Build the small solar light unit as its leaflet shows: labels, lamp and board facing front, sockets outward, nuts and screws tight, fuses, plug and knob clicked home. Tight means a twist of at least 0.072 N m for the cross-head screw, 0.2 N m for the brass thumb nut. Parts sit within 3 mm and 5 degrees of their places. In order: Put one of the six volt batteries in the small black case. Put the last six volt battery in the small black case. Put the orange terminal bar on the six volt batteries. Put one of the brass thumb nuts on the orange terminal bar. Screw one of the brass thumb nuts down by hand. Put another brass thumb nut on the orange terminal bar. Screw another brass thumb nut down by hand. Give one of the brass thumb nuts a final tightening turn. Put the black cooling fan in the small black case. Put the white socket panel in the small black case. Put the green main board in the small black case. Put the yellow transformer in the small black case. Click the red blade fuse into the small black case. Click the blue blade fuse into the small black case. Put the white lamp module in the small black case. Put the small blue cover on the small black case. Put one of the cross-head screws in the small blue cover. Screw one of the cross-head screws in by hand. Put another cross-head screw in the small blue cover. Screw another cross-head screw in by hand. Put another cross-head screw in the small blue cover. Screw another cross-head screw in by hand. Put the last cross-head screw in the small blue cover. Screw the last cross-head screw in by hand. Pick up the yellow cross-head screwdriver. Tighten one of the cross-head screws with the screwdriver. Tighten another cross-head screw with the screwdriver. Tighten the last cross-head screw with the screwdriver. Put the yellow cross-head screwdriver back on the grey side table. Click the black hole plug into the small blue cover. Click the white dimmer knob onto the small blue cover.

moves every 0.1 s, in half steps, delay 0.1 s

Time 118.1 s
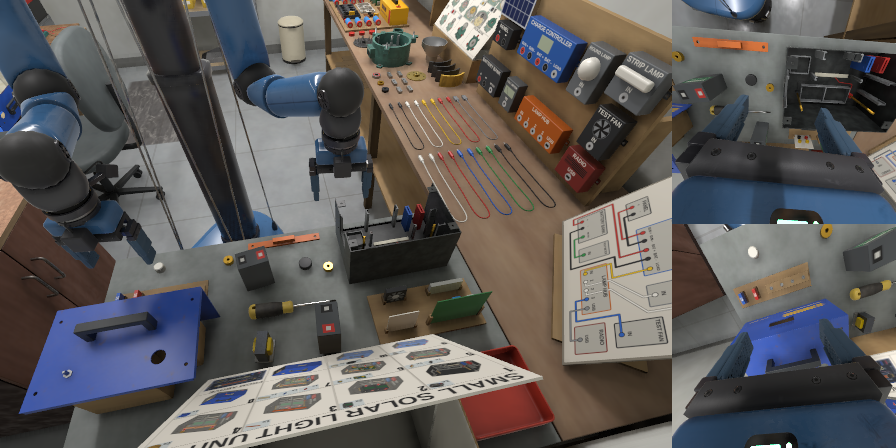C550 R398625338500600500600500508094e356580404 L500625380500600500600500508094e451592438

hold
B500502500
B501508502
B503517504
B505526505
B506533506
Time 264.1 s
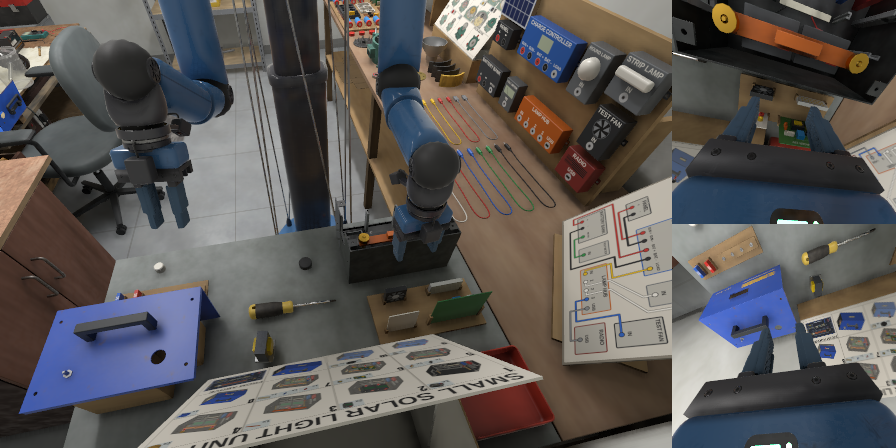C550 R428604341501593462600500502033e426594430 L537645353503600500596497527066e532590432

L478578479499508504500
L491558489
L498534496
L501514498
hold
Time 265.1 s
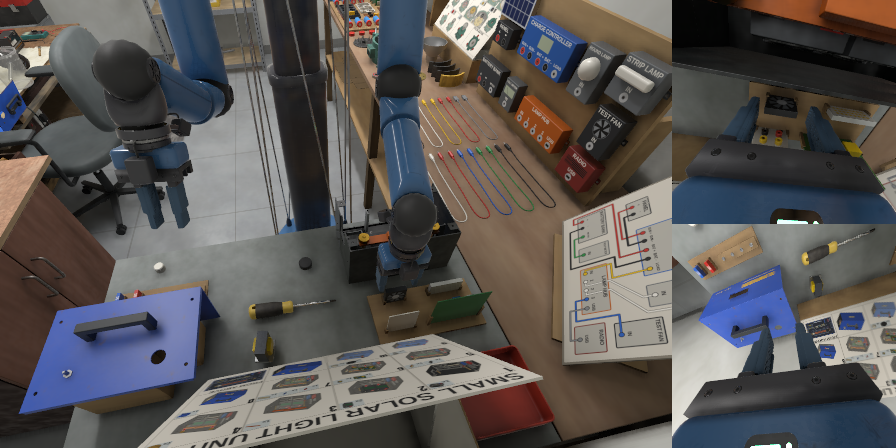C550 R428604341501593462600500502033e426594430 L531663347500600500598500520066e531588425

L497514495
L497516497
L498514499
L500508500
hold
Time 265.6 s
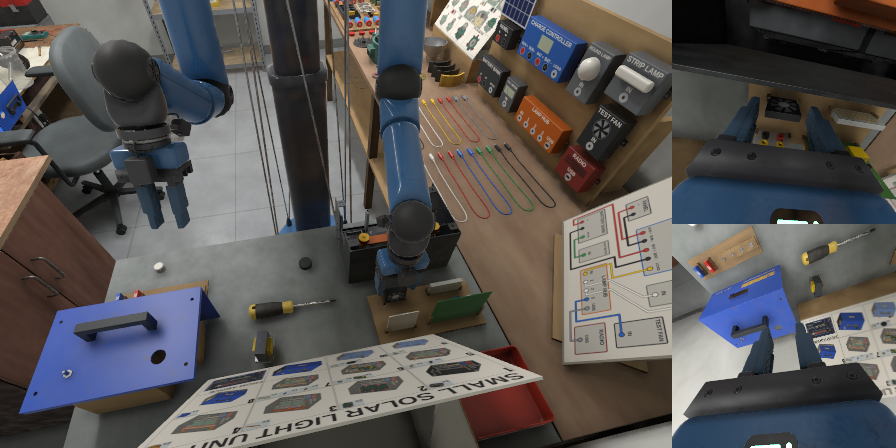C550 R428604341501593462600500502033e426594429 L531667346500600500598500520066e531587423

hold
L500498500498500499460
L500500500500500500460
L500500500500500500460
hold
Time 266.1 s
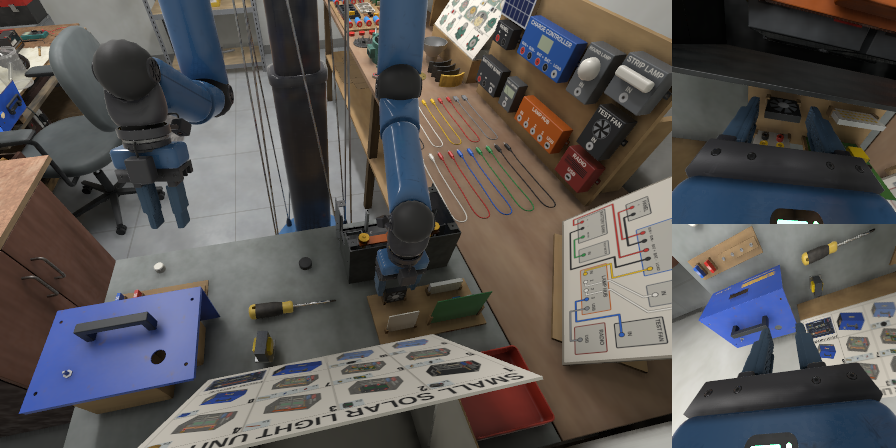C550 R428604341501593462600500502033e426594429 L531667346500600500598500520066e531587423

L500500500500500500460
L500500500500500500460
L500500500500500500490
L500500500500500500490
L500500500500500500490
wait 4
L500484500
L500466500
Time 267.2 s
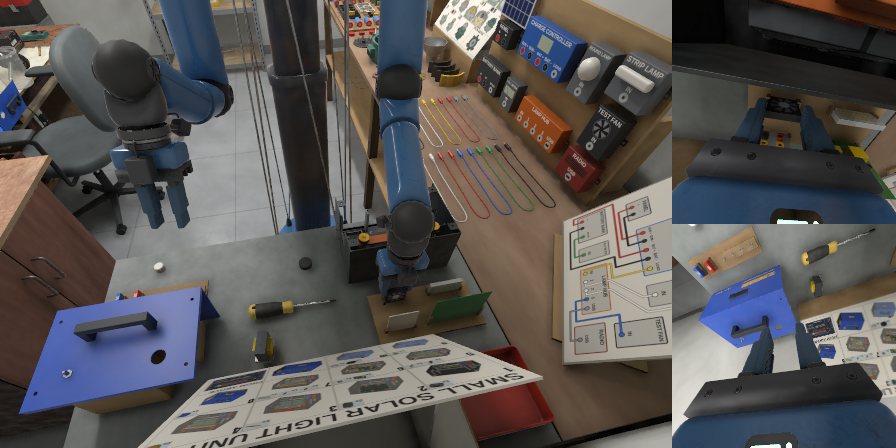C550 R428604341501593462600500502033e426594430 L531667346500600500598500520049e531587423

L500450503
L500436503
L500418503500498500500
L503400505500494500500
L511400518502482501500
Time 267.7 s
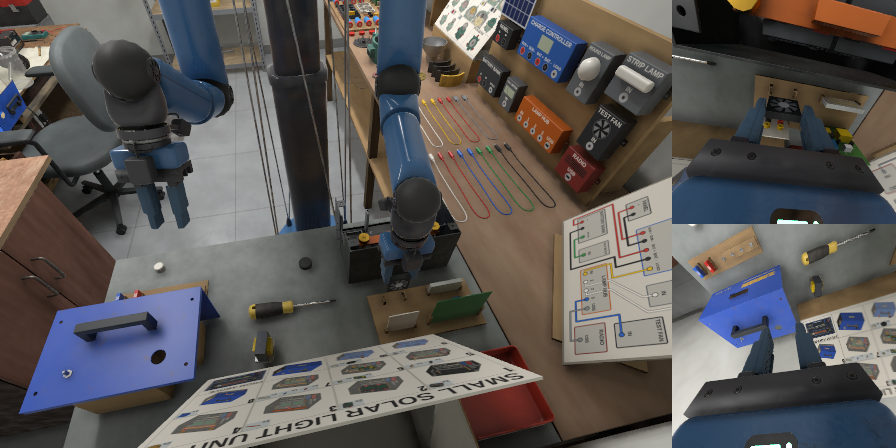C550 R428604341501593462600500502033e426594429 L531651346500600499598500520049e531588427

L519408530502468501500
L531426547502448501500
L542446565503432500500
L550472577503418500500
L555494586500410500500
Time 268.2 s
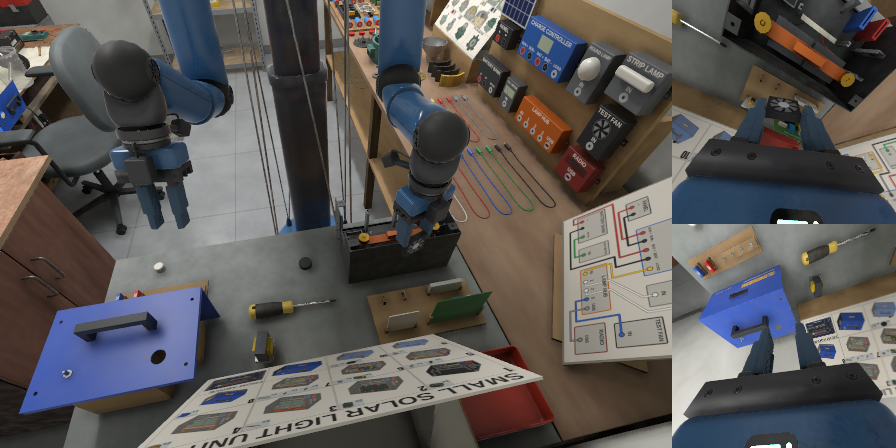C550 R428604341501593462600500502033e426594429 L538629357500600499583500556049e533591434

L555506589500406500500
L554514585503408500500
L549522576503418500500
L542530565501430498500
L531540550501448498500
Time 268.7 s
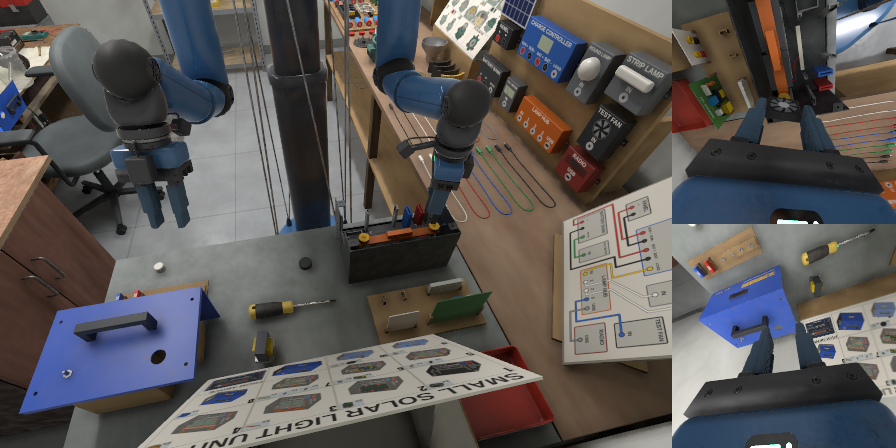C550 R428604341501593462600500502033e426594429 L552630380499600500512500599049e533594454

L521546534501464498500
L511540518500480500500
L505528507
L502514501500498500500
hold
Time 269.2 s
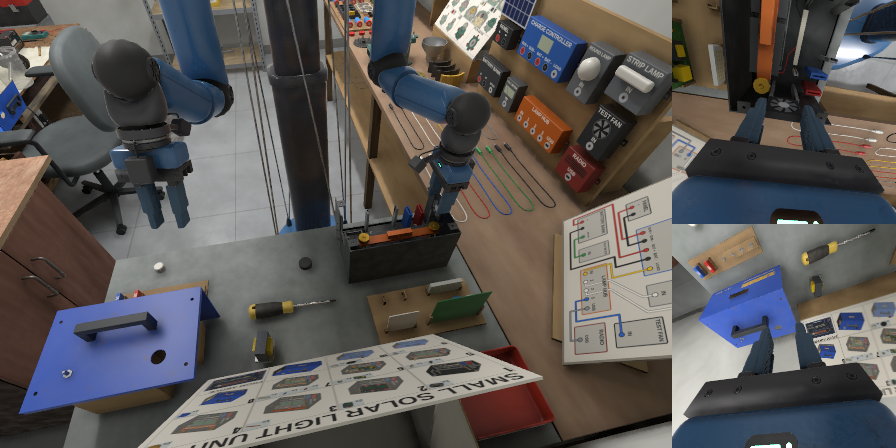C550 R428604341501593462600500502033e426594429 L558641388499600500482500598049e530594462

hold
hold
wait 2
L506504505
L510510506498498499500
L509512505
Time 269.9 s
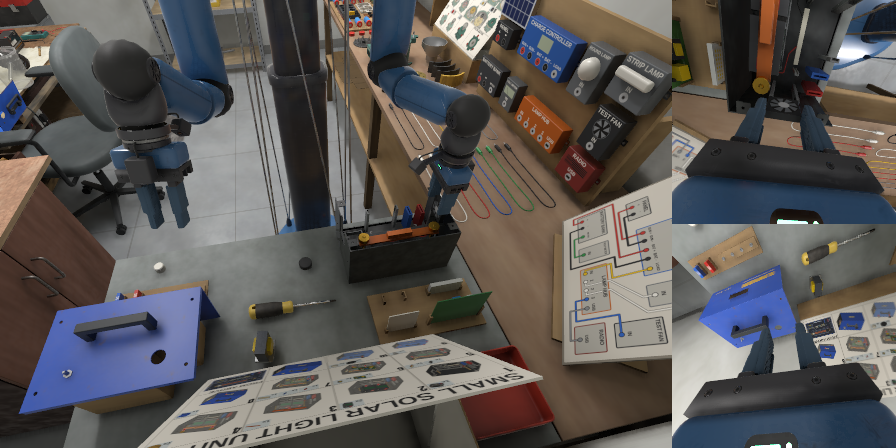C550 R428604341501593462600500502033e426594430 L558642388500600500481500598049e530594462

L505510504
L500510503
L500510500
L500506500
hold
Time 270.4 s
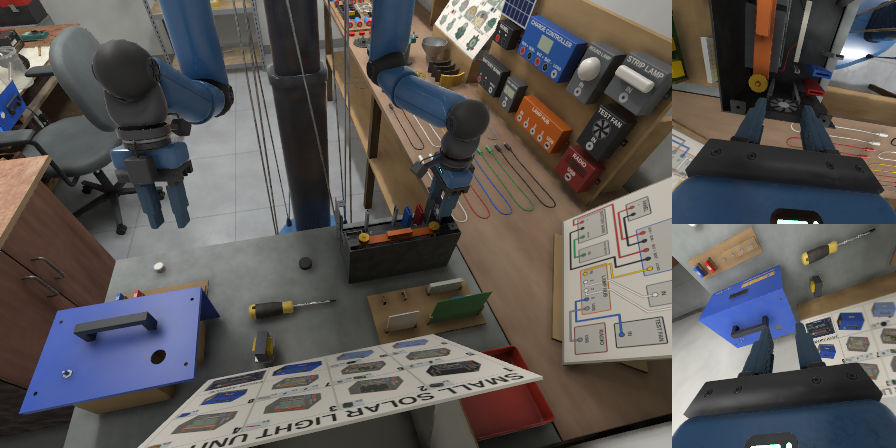C550 R428604341501593462600500502033e426594430 L560645389500600500480500598049e529594463

hold
L500510500
L500518500
L500518500
L500514500
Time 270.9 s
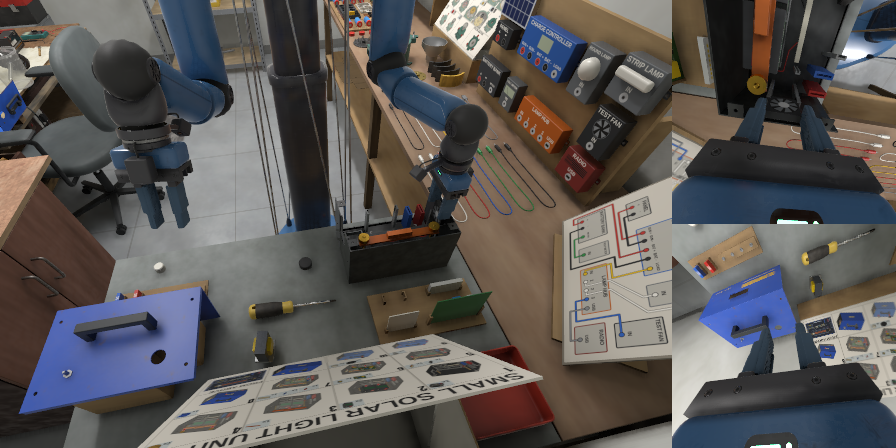C550 R428604341501593462600500502033e426594429 L560647389500600500480500598049e529594463

L499508502
hold
hold
L500498500
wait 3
L500498500
hold
hold
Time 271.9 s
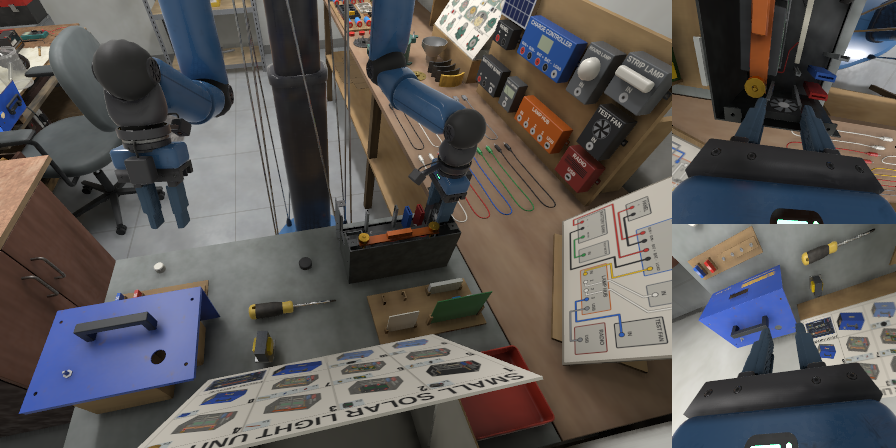C550 R428604341501593462600500502033e426594429 L559649389500600500480500598049e529594463

L500500500500500500510
L500500500500500500508
hold
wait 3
L500496500
L500482500
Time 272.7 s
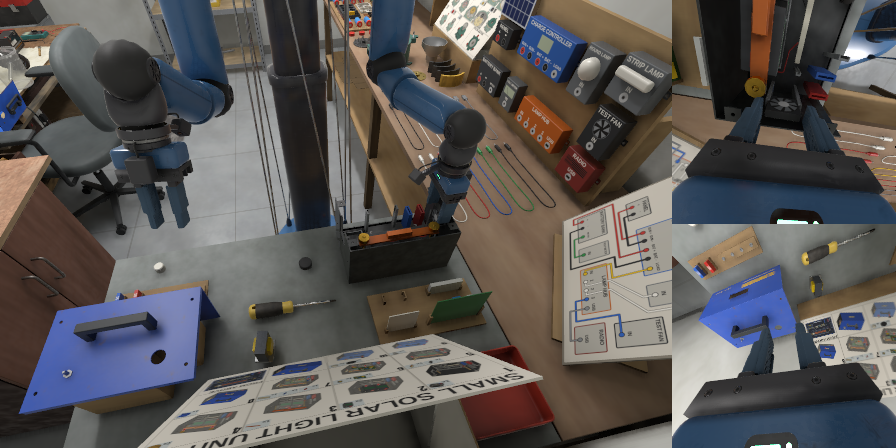C550 R428604341501593462600500502033e426594430 L559649389500600500480500598057e529594463

L498466499500502500500
L497448495500510500500
L495438488500520500465
L489438472502538501500
L484446457502558501500
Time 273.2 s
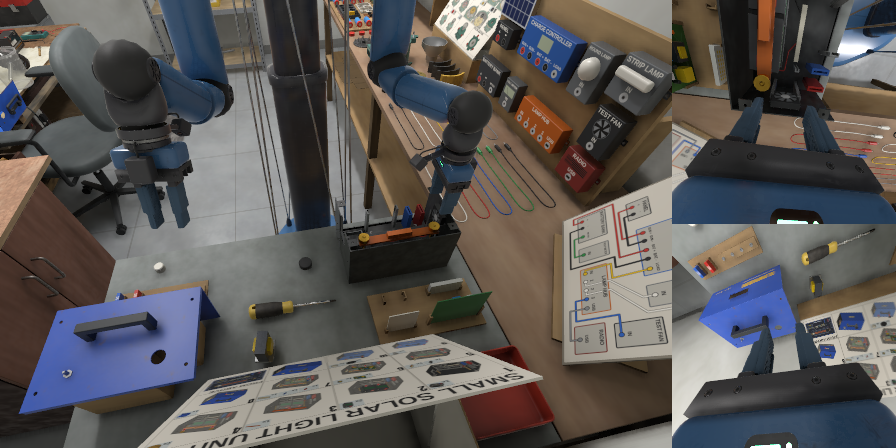C550 R428604341501593462600500502033e426594429 L559638388500600499488501599057e530594461

L477468446500578500500
L472490437500592500500
L472508434500596500500
L472520434500596500500
L472530434500596500500
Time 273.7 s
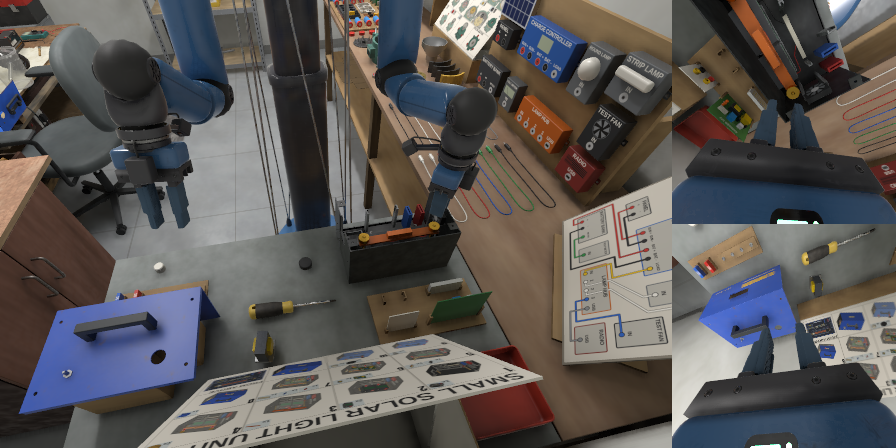C550 R428604341501593462600500502033e426594430 L552632372500600500560500580022e534593447

L472536434499594502500
L474538435499594502500
L474538435498596499500
L472538434498596499500
L471538436499596502500
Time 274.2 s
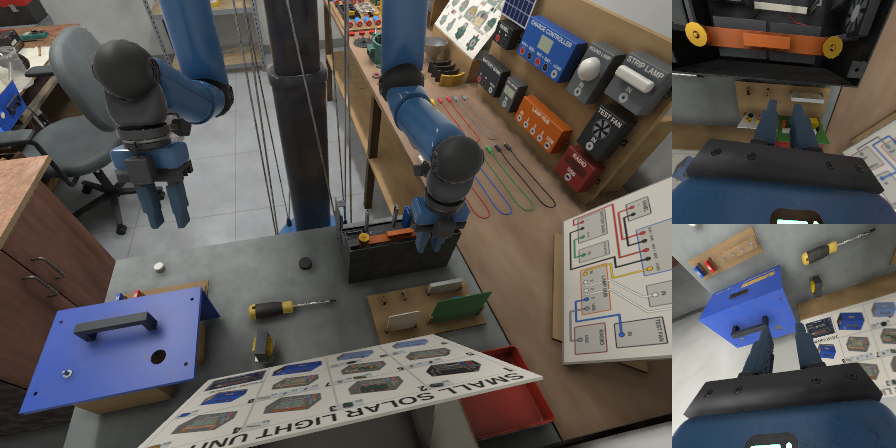C550 R428604341501593462600500502033e426594430 L544642354500600500600500500022e534590433

L471538436499596502500
L474538435499594502500
L475534440497590500500
L477532444497582500500
L481526455498568499500
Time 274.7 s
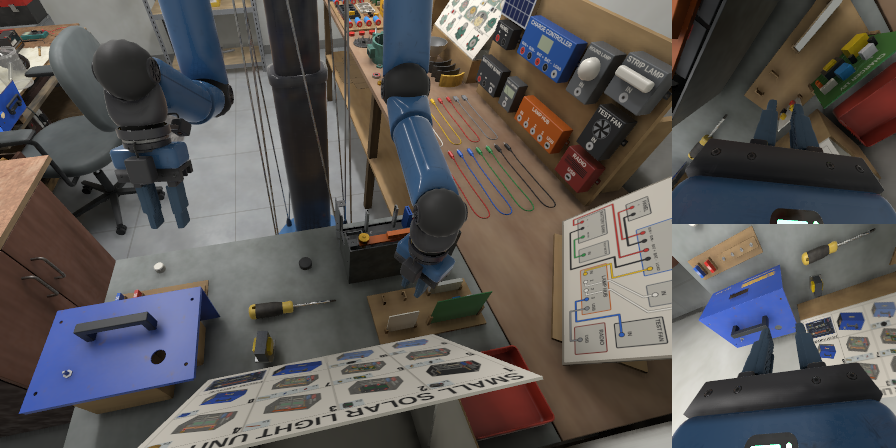C550 R428604341501593462600500502033e426594430 L537651337500600501568501426022e533583415

L486518464498552499500
L491512477499536502500
L495508488499522502500
L498504493
L498500499500502500500
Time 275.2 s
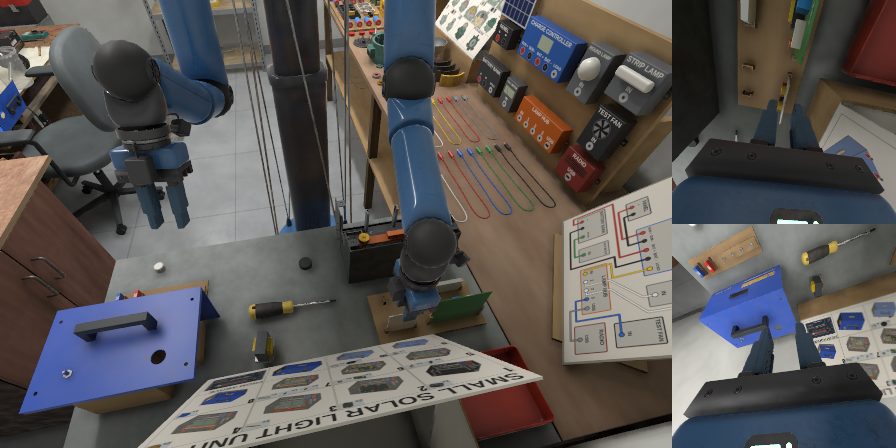C550 R428604341501593462600500502033e426594430 L533658327500600500520500402022e532576404

hold
hold
hold
L501514498
L500528497
L500530497
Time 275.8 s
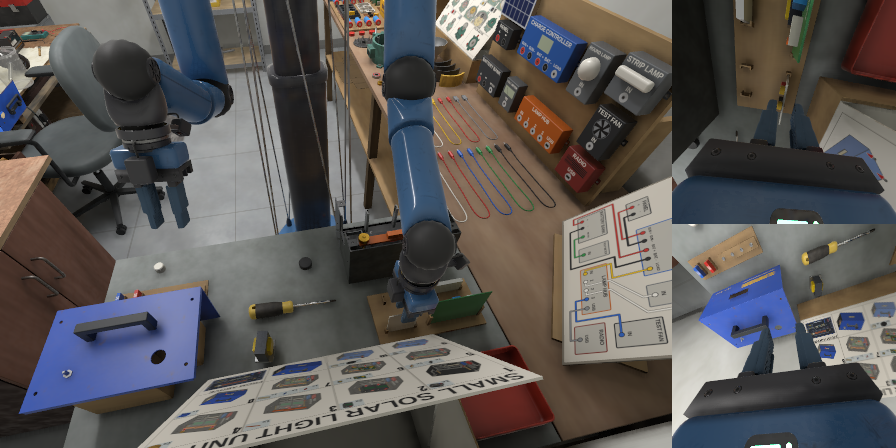C550 R428604341501593462600500502033e426594430 L533659327500600500519500402022e532575402

L500526500
L500514500498500499500
hold
hold
L502498501500500500478
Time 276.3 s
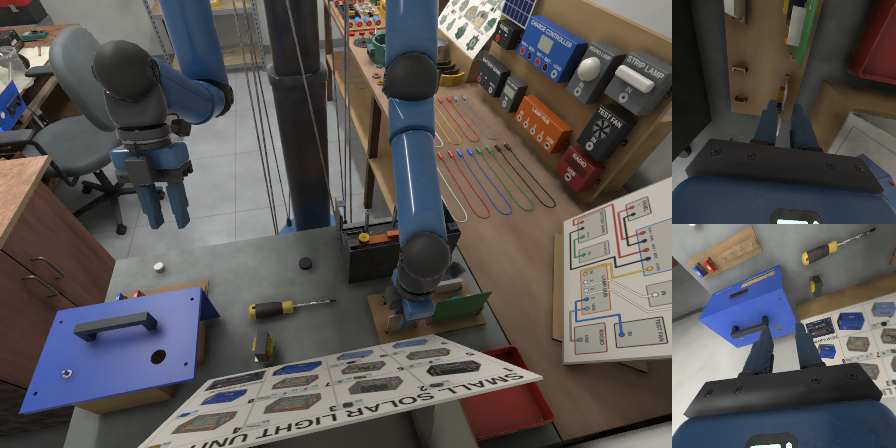C550 R428604341501593462600500502033e426594429 L533665326500600500519500402022e532572399

hold
L500500500
hold
hold
hold
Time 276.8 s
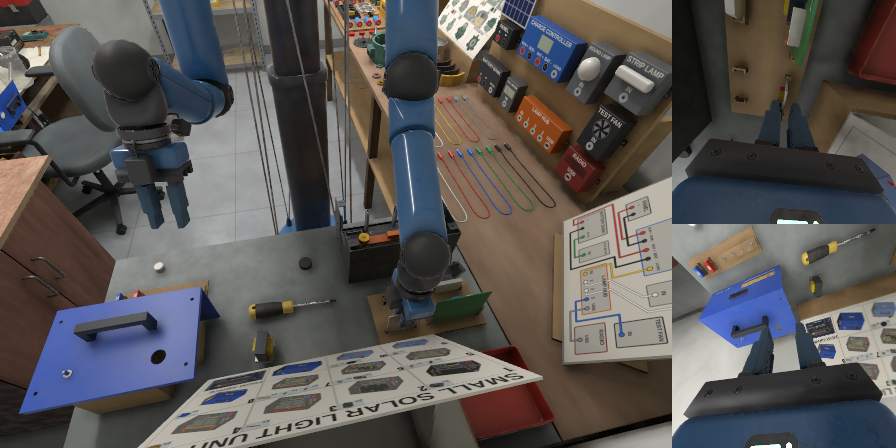C550 R428604341501593462600500502033e426594430 L533665326500600500519500402008e532572399

hold
hold
L500484500
L500466500
L500454503
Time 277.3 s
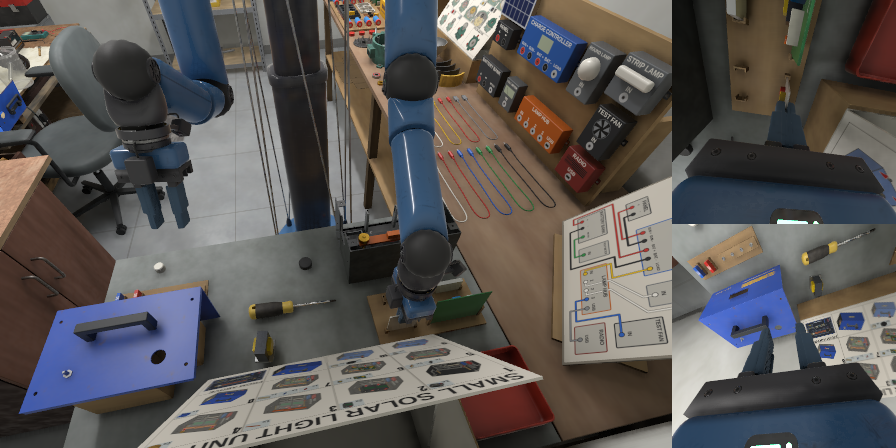C550 R428604341501593462600500502033e426594429 L533662326500600500519500402001e532573400

L499442502
L498428506500496500500
L492414512500488500500
L484410528502476501500
L474414543503464500500
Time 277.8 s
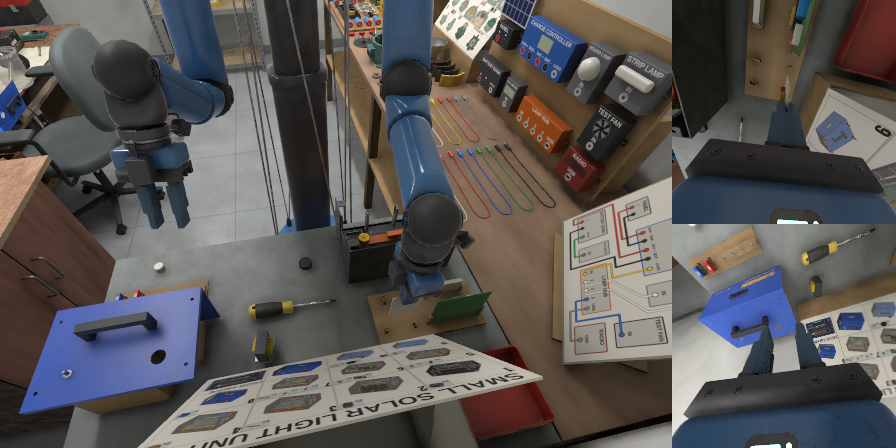C550 R428604341501593462600500502033e426594429 L531642328500600499526499403001e531579408

L462428563503446500500
L451446579500430500500
L446466591500420500500
L444482597502416501500
L443494598502414501500
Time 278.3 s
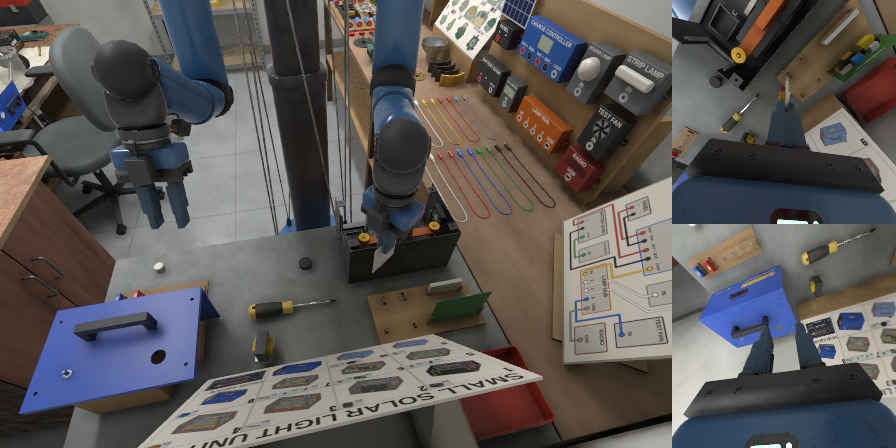C550 R428604341501593462600500502033e426594429 L520627349501600499577499436001e528587424

L442500595502414501500
L447506587502422501500
L454512576502432501500
L464520561502444501500
L472524545502458501500
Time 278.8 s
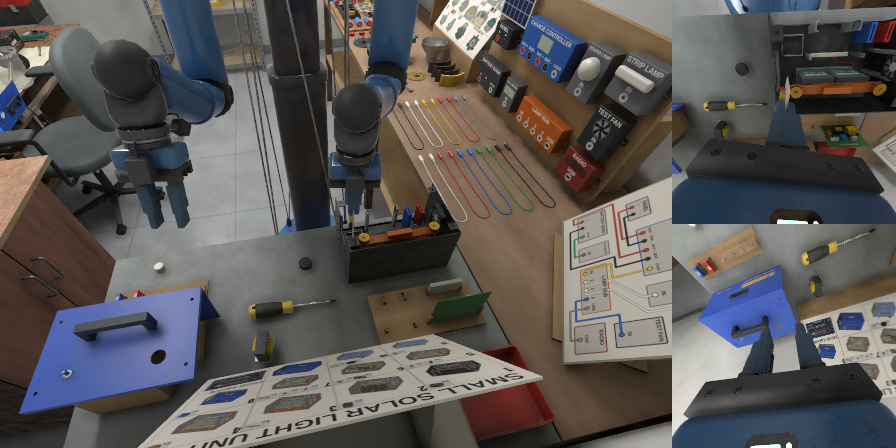C550 R428604341501593462600500502033e426594429 L506628372501600499600499503001e527593444

L482524527502476501500
L492522512502490501500
L499514504502496501500
hold
hold
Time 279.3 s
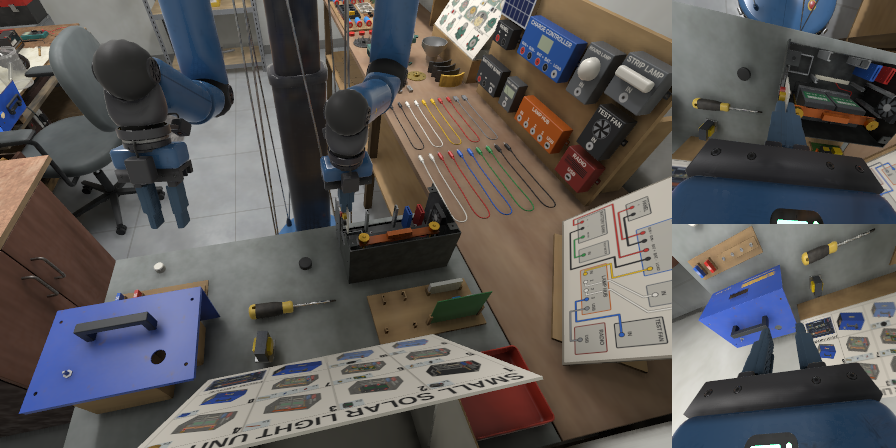C550 R428604341501593462600500502033e426594429 L502633377500600500598500520001e528594451

hold
hold
L497506497
L495514496
L495514496
L497512497
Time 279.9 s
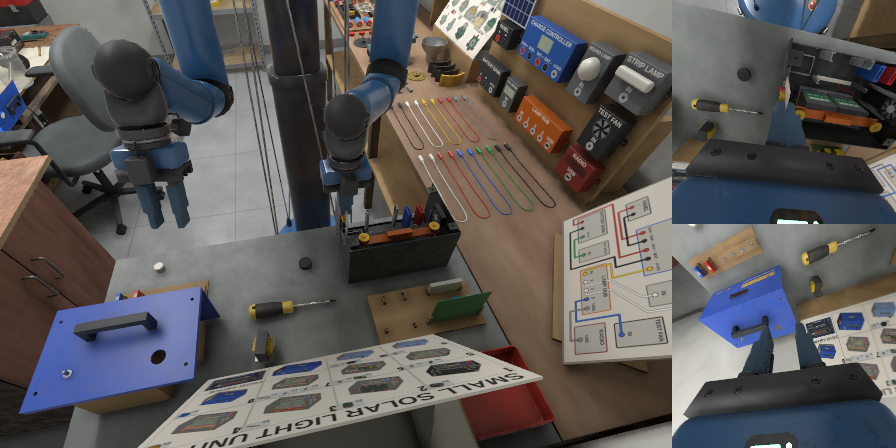C550 R428604341501593462600500502033e426594430 L502635377500600500598500520001e528594450

L499510502
L500512500498498499500
L501510498
L501502498500500500500
hold
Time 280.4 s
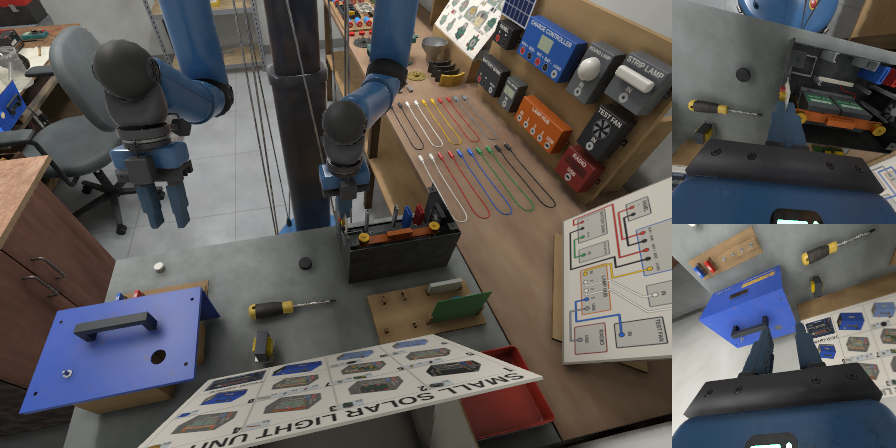C550 R428604341501593462600500502033e426594430 L502637377500600500598500520001e528594451

hold
L500510500
L500522500
L500532500
L500536500
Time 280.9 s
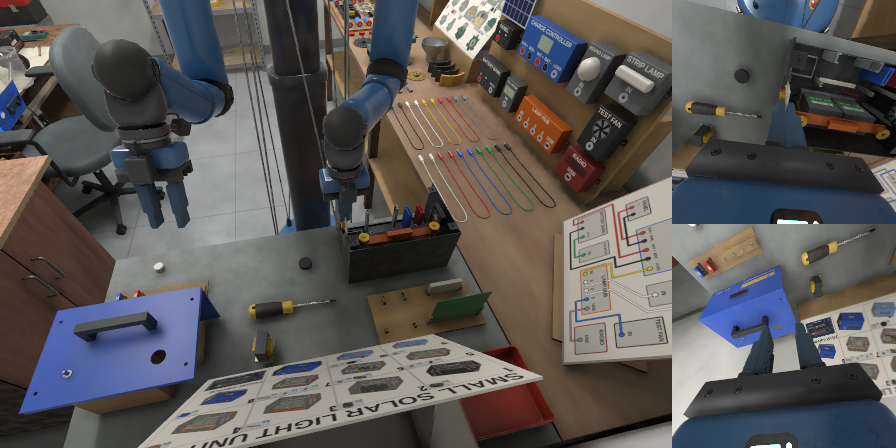C550 R428604341501593462600500502033e426594429 L502641377500600500598500520001e528594451

L500536500
L500532500
L500524500
L500514500
L500506500
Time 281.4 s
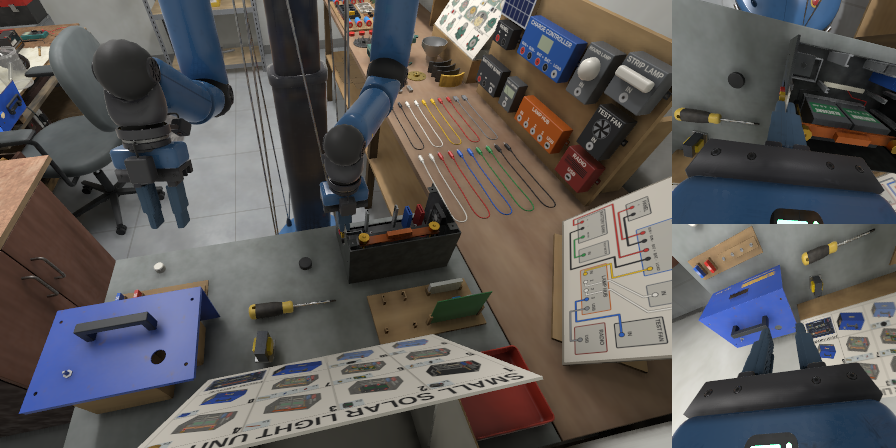C550 R428604341501593462600500502033e426594429 L502649377500600500598500520001e529594452

hold
hold
L500502500500500500515
hold
hold
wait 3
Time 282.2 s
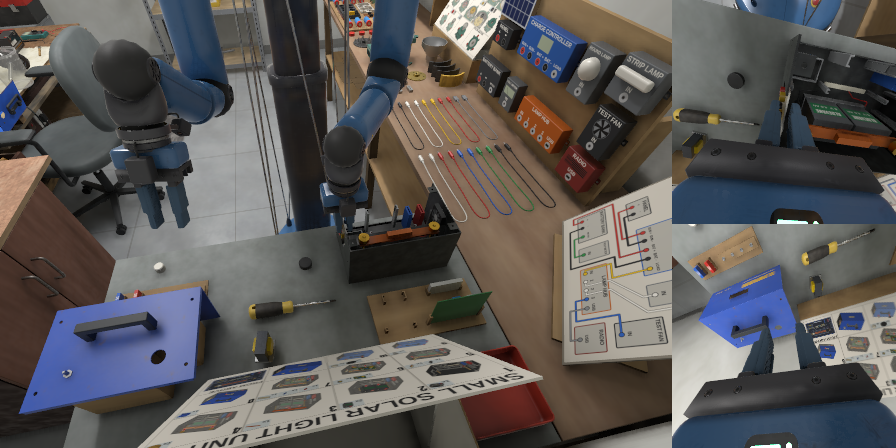C550 R428604341501593462600500502033e426594430 L502650377500600500598500520016e529594452

L500492500
L500476500
L505458497500496500500
L513442490500492500500
L527442481500482500508
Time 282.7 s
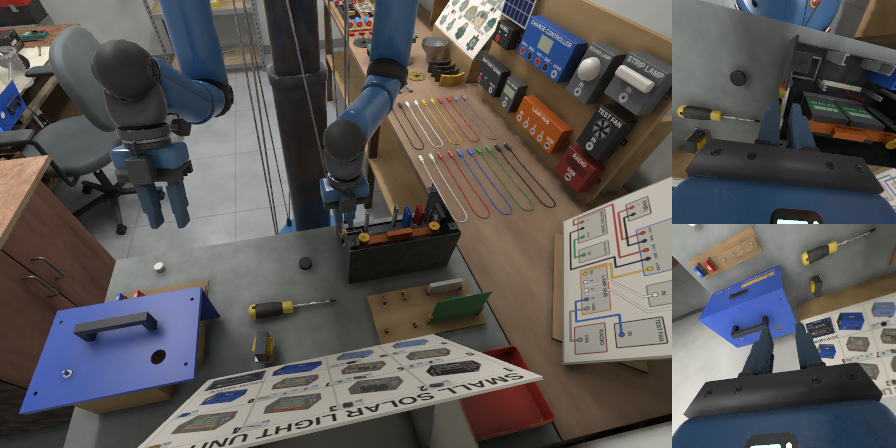C550 R428604341501593462600500502033e426594429 L502646377500600500598500521016e529594452

L543458468500468500500
L560482457500456500500
L575506446500444500500
L584518438500438500500
L587522438500438500500
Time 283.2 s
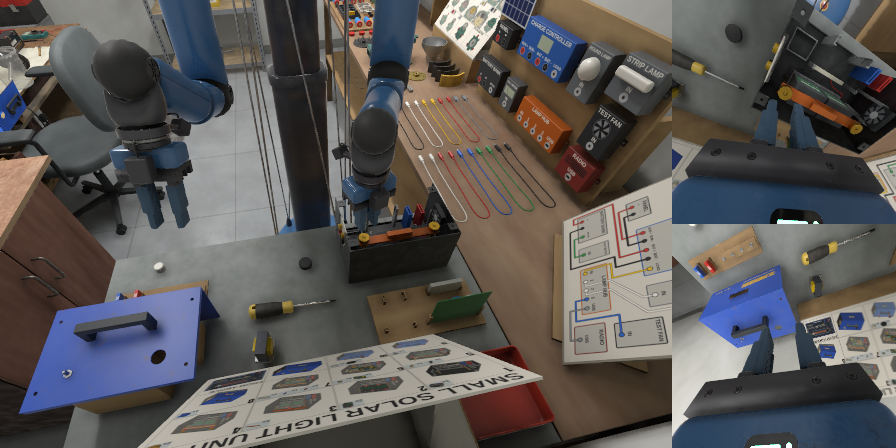C550 R428604341501593462600500502033e426594430 L516637367500600500584500554024e529593444

L587522438498438499500
L586522439500438497500
L587524438501436498500
L586524436498436499500
L583522439498440499500
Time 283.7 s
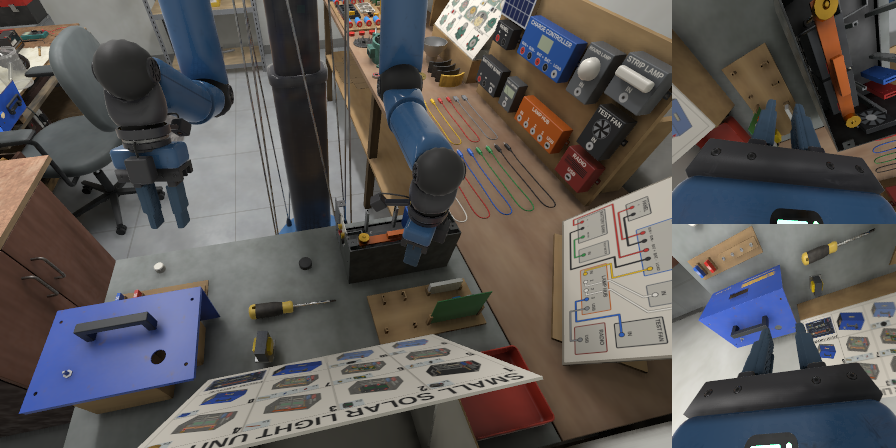C550 R428604341501593462600500502033e426594430 L538642351500600501544499590024e534589428

L576520444498444499500
L564516452498452499500
L552512463498462499500
L538510474498472499500
L523506483498482499500
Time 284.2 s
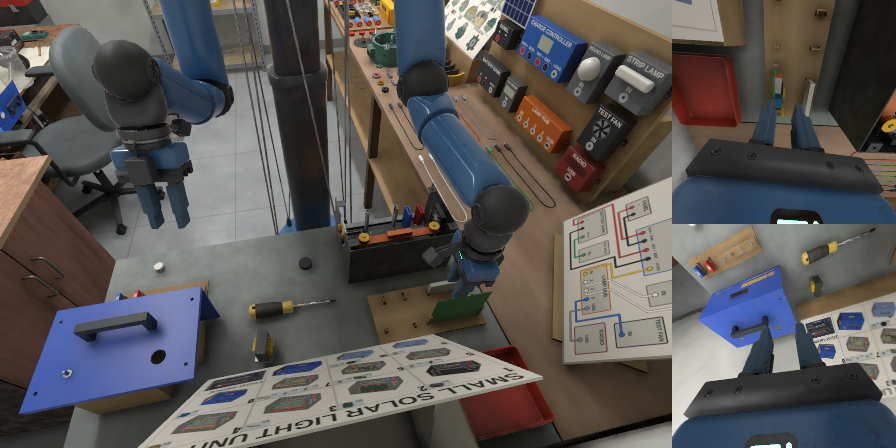C550 R428604341501593462600500502033e426594430 L560648335500600501490499599024e542581412

L511502491498492499500
L504500495
L501500498500500500500
hold
hold
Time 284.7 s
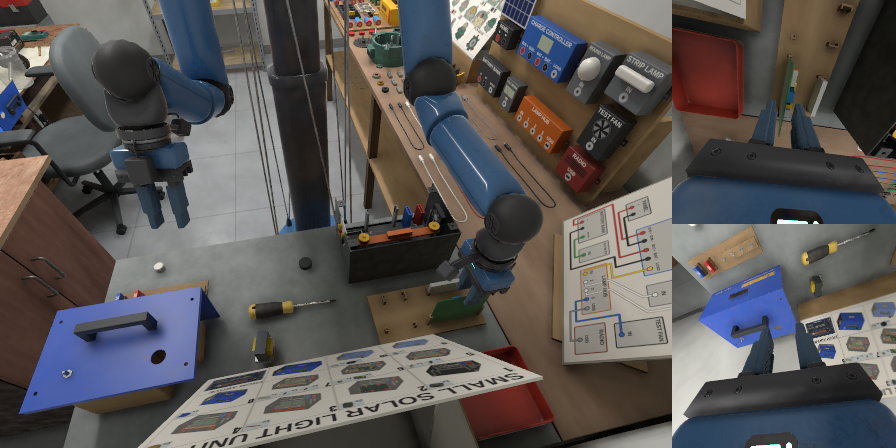C550 R428604341501593462600500502033e426594430 L563649332500600500481500598024e544578409

hold
hold
hold
L499500502
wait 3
L501506498
L503516500500498500500
L503524500
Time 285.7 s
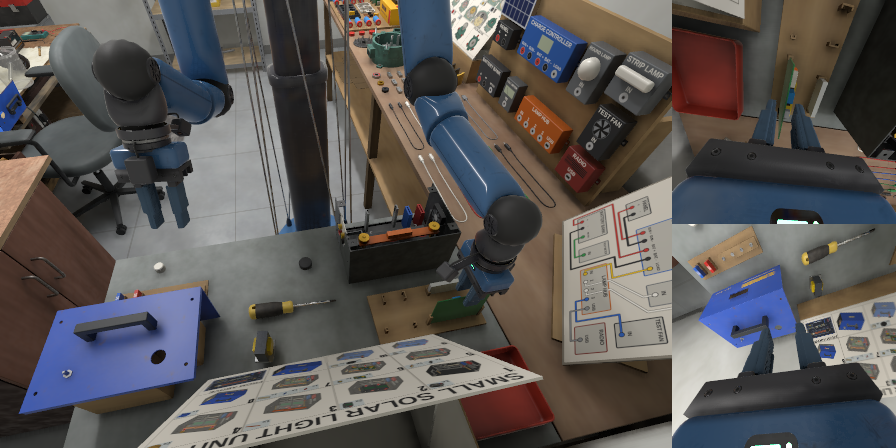C550 R428604341501593462600500502033e426594429 L563651332500600500481500598024e544578408

L503528500
L502522501
L500514500
L500506500
L500502500
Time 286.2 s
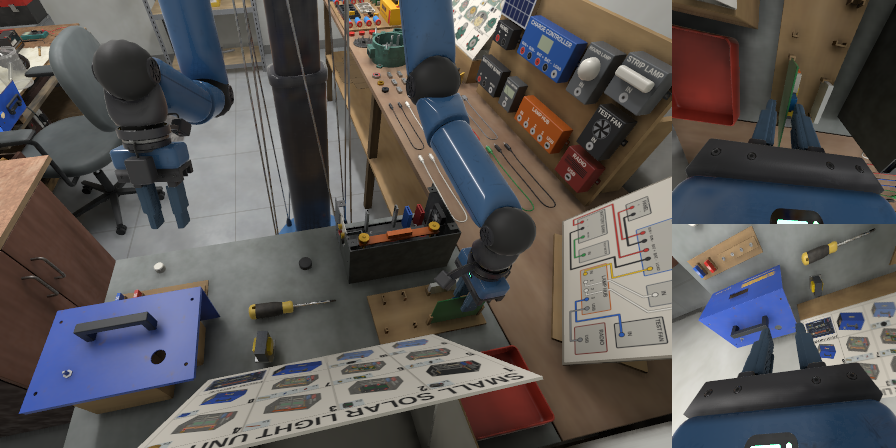C550 R428604341501593462600500502033e426594429 L564656332500600500480500598024e544577407

L500500500500500500476
hold
hold
hold
hold
hold
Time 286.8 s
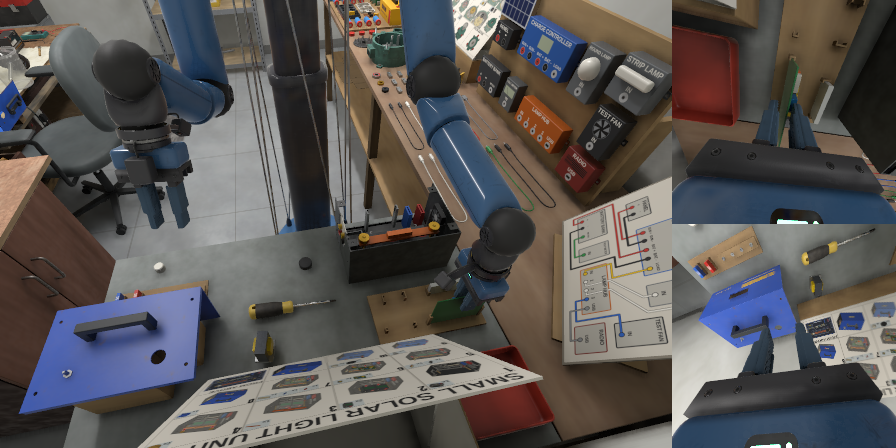C550 R428604341501593462600500502033e426594430 L564657332500600500480500598012e544577407

hold
hold
L500484500
L500468500
L500456500
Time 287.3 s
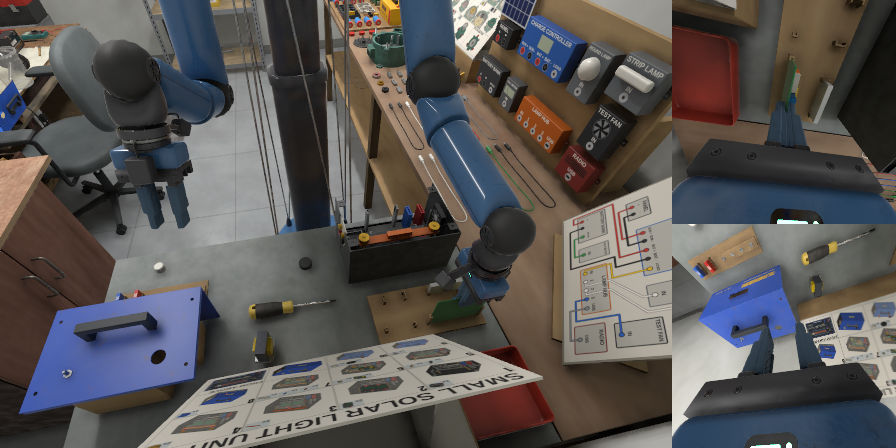C550 R428604341501593462600500502033e426594430 L564656332500600501480500598002e544577407

L500446500
L500442500
L500440500
L499428502
L500414500
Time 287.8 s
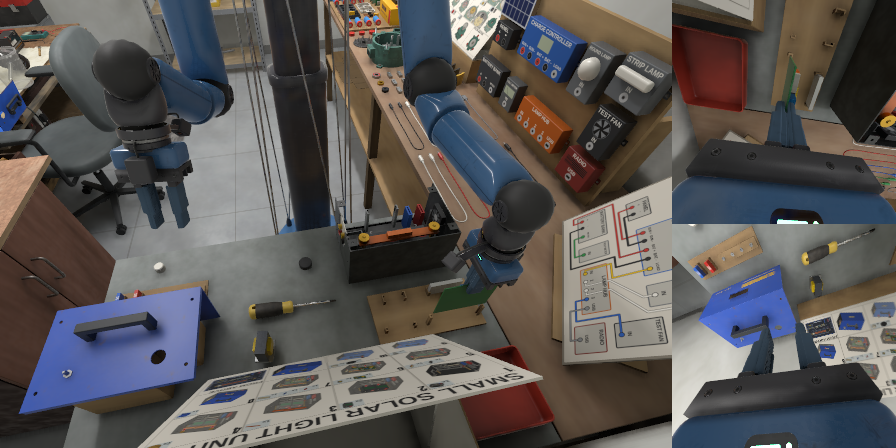C550 R428604341501593462600500502033e426594429 L564643332500600500480500598002e544579409

L500416500500500500500
L500428500
L500450500
L500470500
L499486502
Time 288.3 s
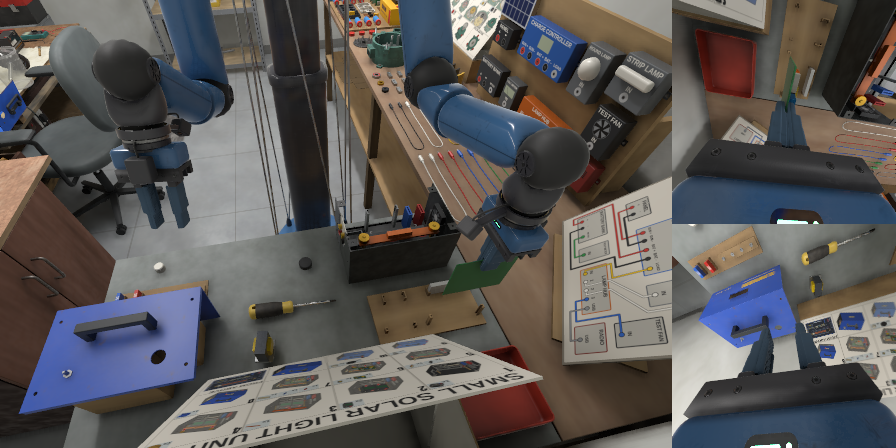C550 R428604341501593462600500502033e426594429 L564621332500600500480500598002e544578408

hold
hold
hold
B497497506
B493492518
B488487531
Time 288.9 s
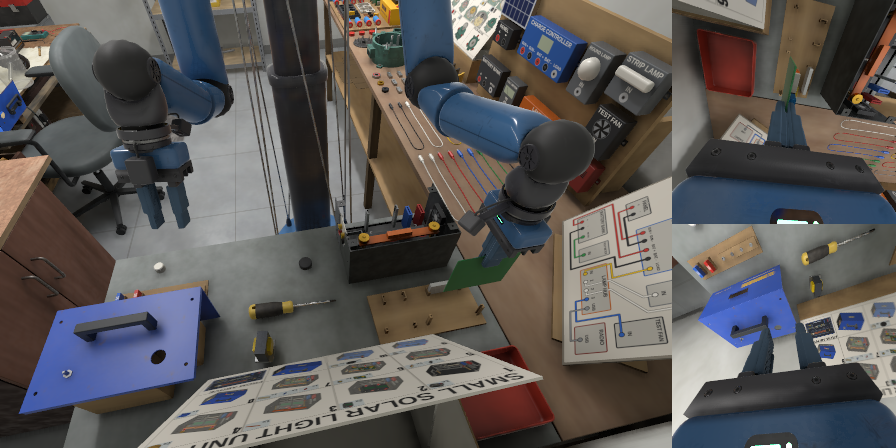C550 R428604341501593462600500502033e426594430 L564619332500600500480500598002e544578409

B484482542
B481477553
B478474561
B476471568
B475469572
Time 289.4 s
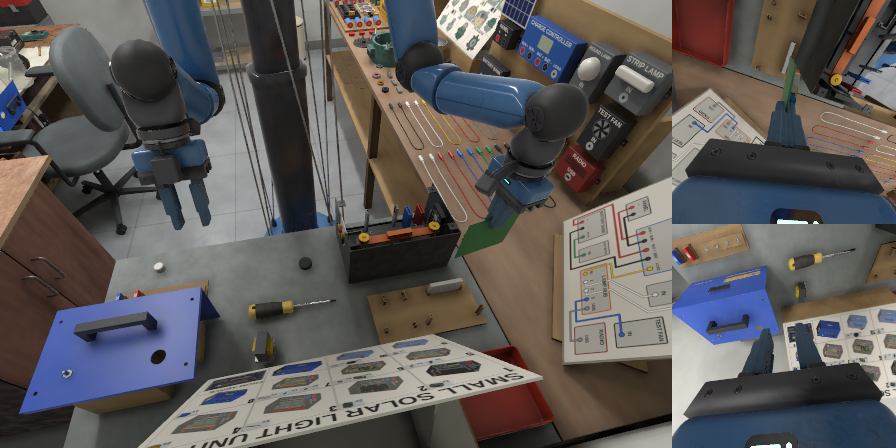C550 R439604341508593463598500521033e420594428 L574619358500600500463500593002e541578428

B475468573
B474469572
B475470570
L500498500 B478472564
B480476556
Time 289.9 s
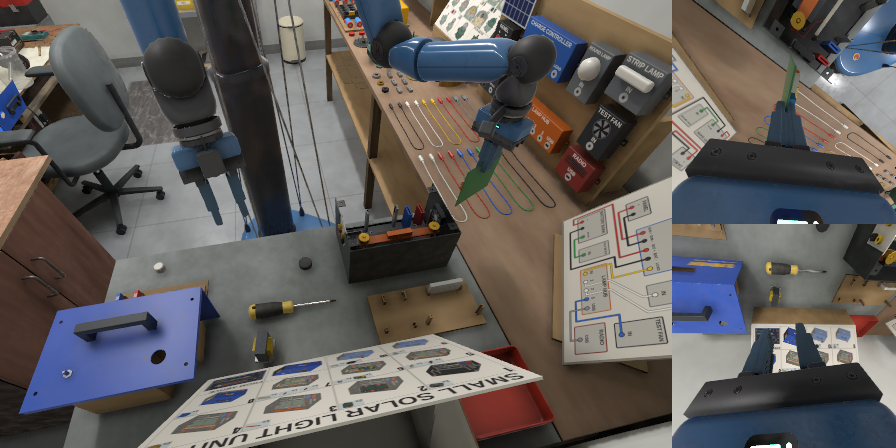C550 R455604346518593467588500547033e413594423 L579619398500600500439500579002e528578457

B483481547
B487485536
B492490523
B496496511
hold
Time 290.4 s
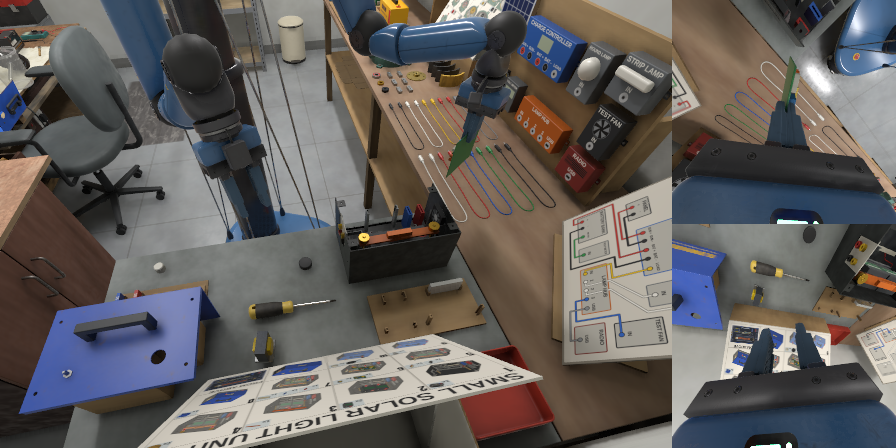C550 R462603350523593470580500560033e409594420 L577619421500600500427500568002e518578472

hold
hold
hold
hold
L494482498500502500500
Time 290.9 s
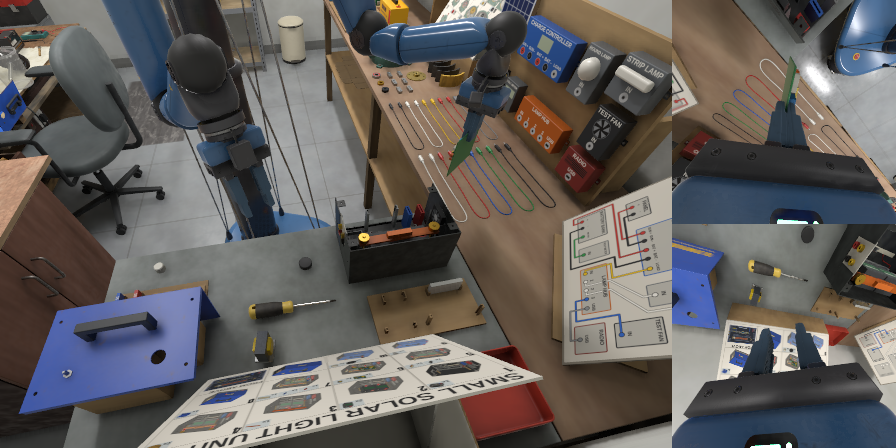C550 R464604350523593470579500561033e409594420 L578619423500600500426500567002e517578472

L488468492500504500500
L474466478500512500500
L454472461500520500500
L433488446500528500500
L418502436500534500500
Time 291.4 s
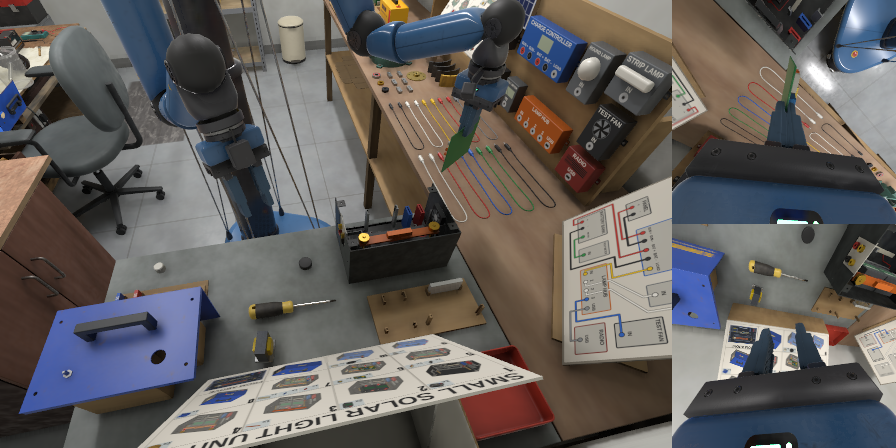C550 R464604350523593470579500561033e409594420 L572613418500600500433500574002e515577470

L411512432500536500500
L414518432500536500500
L420530434500534500500
L426546439499532502500
L438566450499528502500
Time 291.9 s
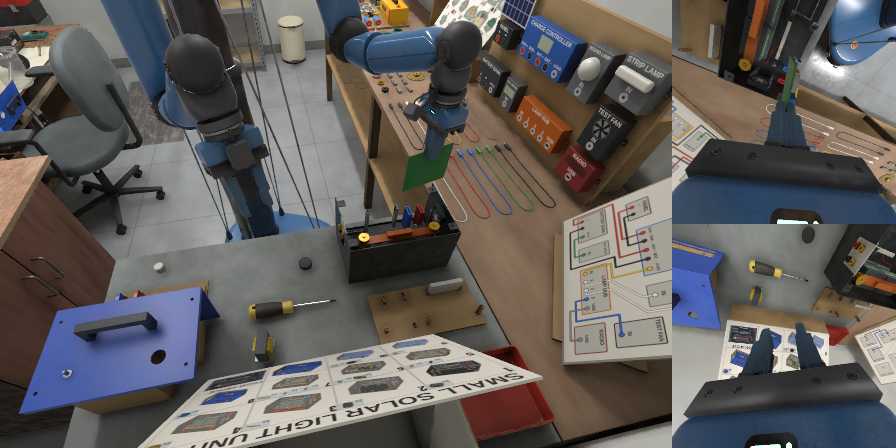C550 R463604350523593470579500561033e409594420 L548617399501600501461500592002e505579463

L451580461499522502500
L468580476500514500500
L483572489500506500500
L494550498
L500530500
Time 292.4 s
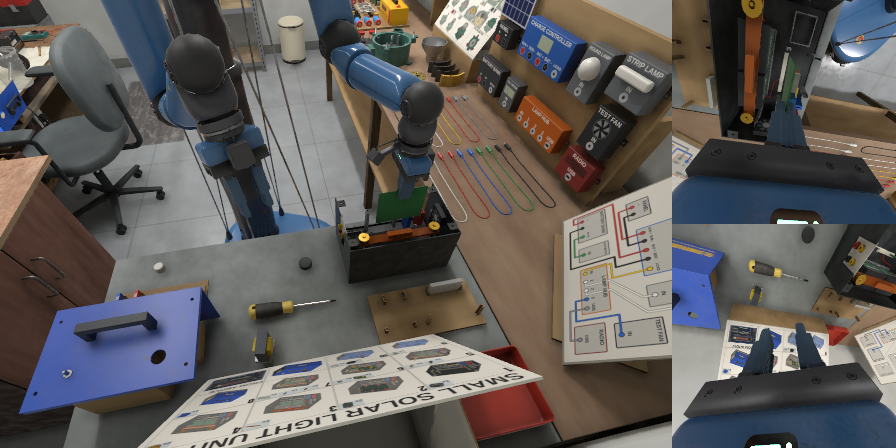C550 R463604350523593470579500561033e409594420 L537638390500600501478499598002e500579460

L502512501
hold
L500498500
hold
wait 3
L502498501
